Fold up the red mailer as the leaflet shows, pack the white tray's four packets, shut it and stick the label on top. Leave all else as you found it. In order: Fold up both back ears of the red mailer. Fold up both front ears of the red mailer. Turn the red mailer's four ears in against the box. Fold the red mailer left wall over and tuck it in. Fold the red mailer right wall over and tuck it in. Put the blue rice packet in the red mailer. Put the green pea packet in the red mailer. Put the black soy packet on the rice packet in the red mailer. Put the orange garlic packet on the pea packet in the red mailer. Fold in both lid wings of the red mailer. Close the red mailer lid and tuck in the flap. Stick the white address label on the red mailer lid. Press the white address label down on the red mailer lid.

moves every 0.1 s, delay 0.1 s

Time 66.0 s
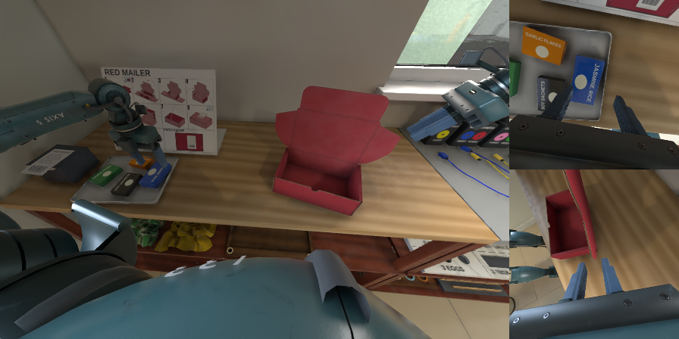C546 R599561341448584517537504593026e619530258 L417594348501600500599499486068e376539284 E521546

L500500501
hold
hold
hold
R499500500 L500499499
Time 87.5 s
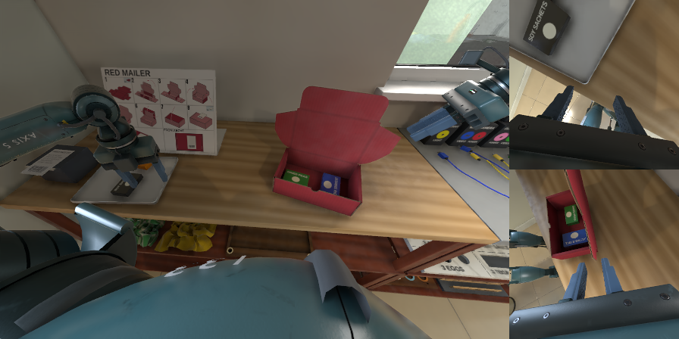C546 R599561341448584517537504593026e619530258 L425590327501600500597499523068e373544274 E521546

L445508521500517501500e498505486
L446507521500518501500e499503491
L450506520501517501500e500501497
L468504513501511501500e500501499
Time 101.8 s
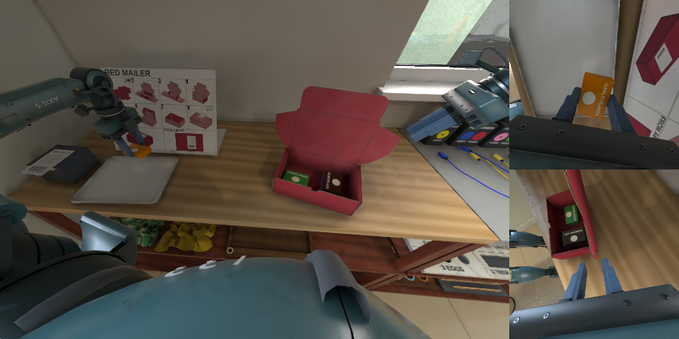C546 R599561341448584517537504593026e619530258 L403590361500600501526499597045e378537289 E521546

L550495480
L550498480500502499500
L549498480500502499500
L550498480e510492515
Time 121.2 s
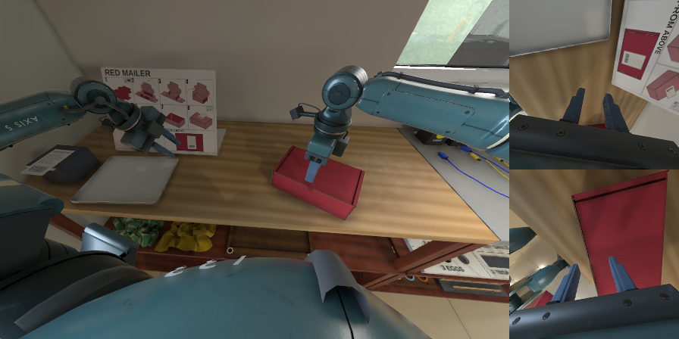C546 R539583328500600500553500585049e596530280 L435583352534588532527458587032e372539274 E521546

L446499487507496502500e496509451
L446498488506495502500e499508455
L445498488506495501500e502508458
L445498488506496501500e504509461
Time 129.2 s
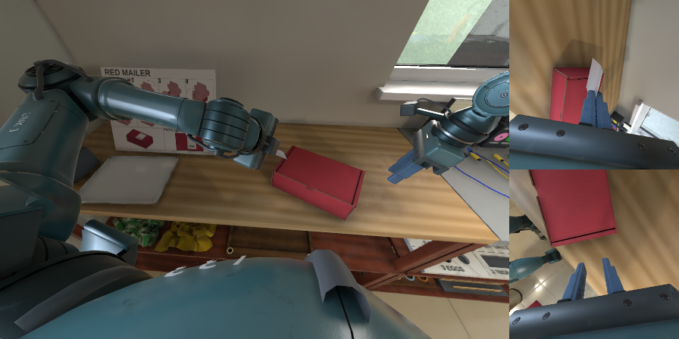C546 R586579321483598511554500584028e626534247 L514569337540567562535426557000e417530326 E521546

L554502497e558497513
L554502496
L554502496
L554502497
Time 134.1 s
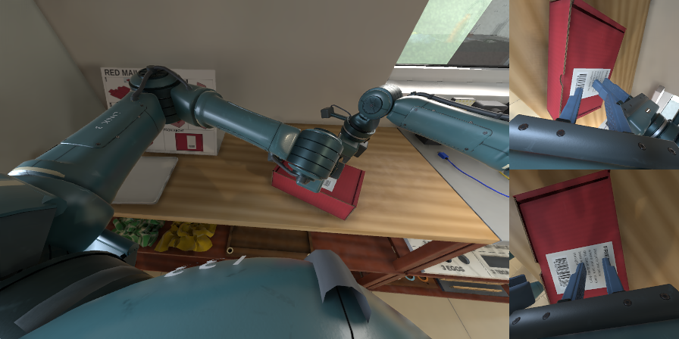C546 R554591342483598511554500584028e605538273 L541578329540573555539432562040e452533332 E521546

R489502481 L450496524485501505500
R495508491 L451496524485501506500
R499511497 L451496523485501506500
R500509499 L454497521486501505500e461498486
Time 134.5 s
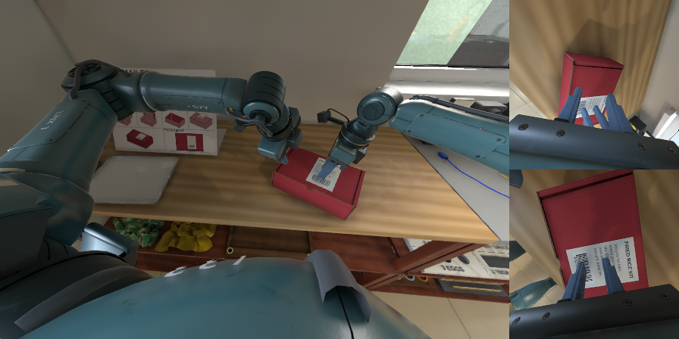C546 R550591335483598511554500584028e608538271 L520575339534587537544451575040e427532329 E521546

R500505500 L471498513491501503500
hold
L500501501
hold
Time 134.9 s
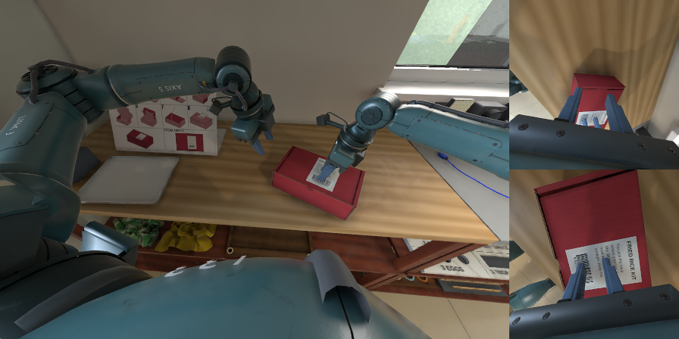C546 R550593335483598512554499584028e608539271 L508574345531592524547464580040e416531325 E521546

hold
hold
L501501501
hold
L501501501
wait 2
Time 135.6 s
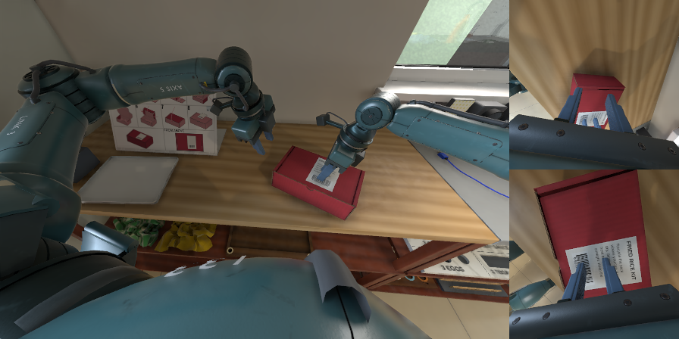C546 R550593335483598512554499584028e608539271 L508574345530592524547463580040e416531326 E521546

hold
R502483498499500500522
R507463494
R519461483e517482482
R531475471e527487469
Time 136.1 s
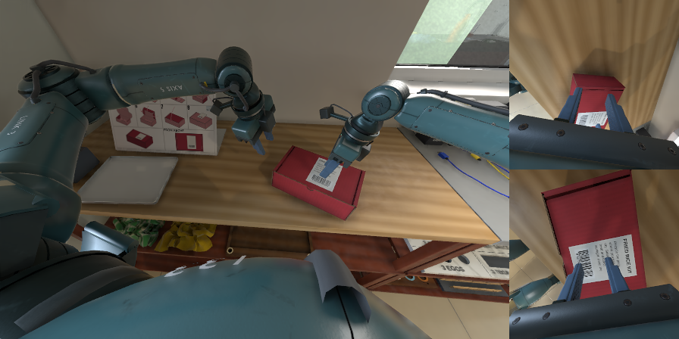C546 R551585334483598511554500584041e609536270 L508574345530592524547464580040e416531325 E521546

R538484465e532493459
R540487464e529498458
R539488464500500500500e526499456
R536490466e522497456
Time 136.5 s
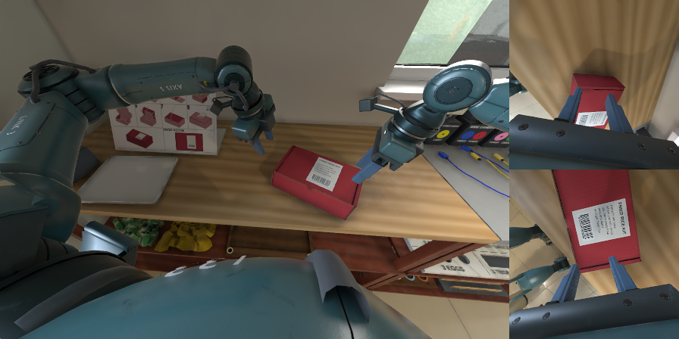C546 R566576320483598511554500584050e621532255 L508574345530592524547464580040e416531325 E521546

R523494478e512500473
R508498492e504499490
Re500499500
hold
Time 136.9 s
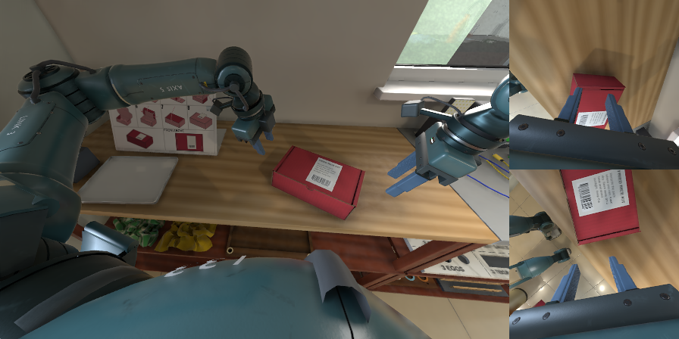C546 R576573310482598511554500584050e627532242 L508574345530592524547464580040e416531326 E521546

hold
hold
hold
hold
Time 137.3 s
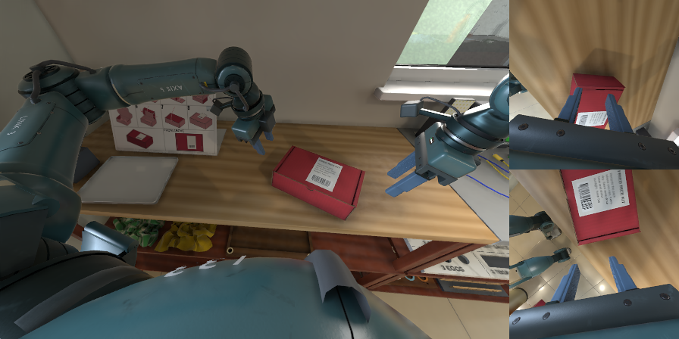C546 R576574311482598511554500584050e627532243 L508574345530592524547464580040e416531325 E521546

hold
hold
hold
hold
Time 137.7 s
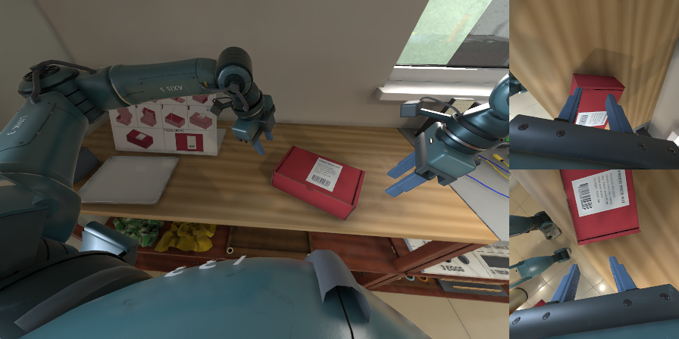C546 R576574311482598511554500584050e627532243 L508574345530592524547464580040e416531325 E521546

done
